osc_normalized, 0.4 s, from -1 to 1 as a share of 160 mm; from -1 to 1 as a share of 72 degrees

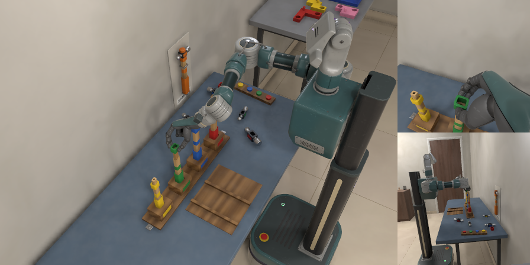R 447 316 262, 4 53 -85, 100 2 6, 20, tips 15 31 123, 23 66 125, 6 66 125, -10 42 56, -22 42 51. Base. Camera -137 971 1304, 39 -54 -74, -83 -55 -4

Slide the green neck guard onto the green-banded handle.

[-0.006, -0.009, -0.041, -0.020, 0.019, 0.000, 0.90, 0.000, 0.000, 0.000, 0.000, 0.000, 0.000, 0.000, 0.000, 0.000, 0.000, 0.000, 0.000, 0.000, 0.000, 0.000, 0.000, 0.000, 0.000]
